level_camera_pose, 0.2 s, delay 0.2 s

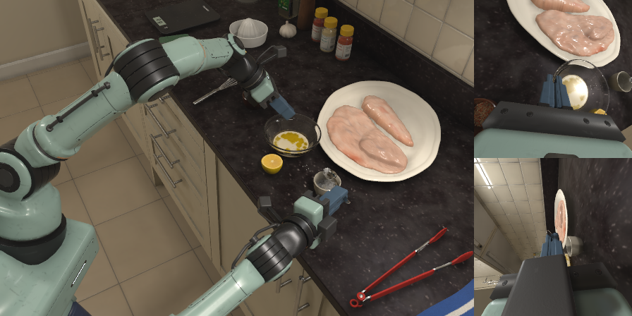R 204 725 625, 67 10 74, 5 98 -17, 1. L 125 751 920, 66 75 -5, 11 -16 -98, 5. Camera 1722, 0 70 71, 100 0 0
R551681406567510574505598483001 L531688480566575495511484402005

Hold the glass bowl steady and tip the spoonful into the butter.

R544679412577509563502598482000 L531688480566575495511484402000
